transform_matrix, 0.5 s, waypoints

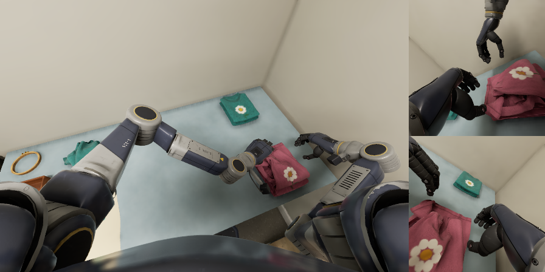R 392 -422 146, 6 14 -99, 96 26 9, 44, tips 15 17 124, 21 77 125, 4 76 125, -13 77 122, -28 78 110. L 367 -250 142, 27 -36 -89, -58 68 -45, 44, tips 15 -18 124, 21 -76 125, 4 -76 125, -13 -77 121, -27 -78 109. Base. Head 0 58. Camera 102 -2 729, 53 0 -85, 0 -100 0
right matrix: -0.266 0.962 0.059 0.392 0.956 0.256 0.141 -0.422 0.121 0.094 -0.988 0.146; gripper: 0.044; thumb: 0.015 0.017 0.124; index: 0.021 0.077 0.125; middle: 0.004 0.076 0.125; ring: -0.013 0.077 0.122; little: -0.028 0.078 0.110
left matrix: -0.770 -0.580 0.266 0.367 -0.637 0.680 -0.362 -0.250 0.029 -0.448 -0.893 0.142; gripper: 0.044; thumb: 0.015 -0.018 0.124; index: 0.021 -0.076 0.125; middle: 0.004 -0.076 0.125; ring: -0.013 -0.077 0.121; little: -0.027 -0.078 0.109
base: 0.000 0.000 0.000
head: -0.001 1.012

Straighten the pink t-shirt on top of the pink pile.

right matrix: -0.400 0.916 0.017 0.304 0.901 0.390 0.188 -0.451 0.166 0.091 -0.982 0.126
left matrix: -0.429 -0.903 0.039 0.260 -0.898 0.421 -0.131 -0.321 0.102 -0.092 -0.991 0.132; thumb: 0.015 -0.017 0.124; little: -0.027 -0.079 0.109
